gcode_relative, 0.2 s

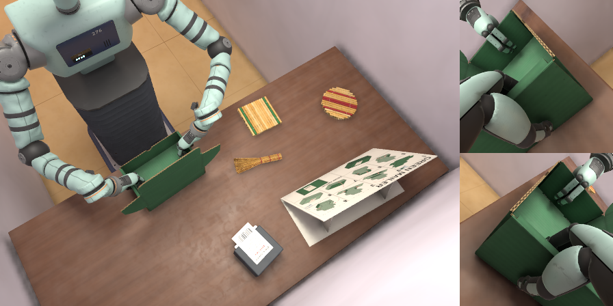R 486 -117 813, 0 0 -100, 3 100 0, 14, tips 13 25 105, 18 52 105, 3 52 105. L 470 112 813, 0 0 -100, -13 99 0, 11, tips 13 -29 103, 18 -50 104, 4 -54 104. Base. Camera 959 -75 2051, -29 23 -93, 56 83 3

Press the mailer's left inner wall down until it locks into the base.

T1 G91 G1 X0.0 Y0.0 Z0.0 A0.0 B0.0 C0.0 S11.9
T1 M100 (thumb) -0.4 0.9 -0.2
T2 G91 G1 X0.2 Y1.3 Z-0.2 A0.0 B0.0 C0.0 S0.0
T2 M100 (thumb) 0.8 -3.9 -1.3
T2 M100 (index) -0.5 3.5 -1.1
T2 M100 (middle) 0.0 2.8 -0.6
